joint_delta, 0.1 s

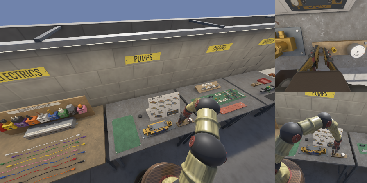R joints 25 47 32 68 0 33 -46, 624 -277 40, -1 0 -100, 35 -94 0, 15. Torso joints 415. Base. Camera 63 192 1058, 72 5 -69, 7 -100 0

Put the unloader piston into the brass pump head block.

R500495500503500501500496 B500500500
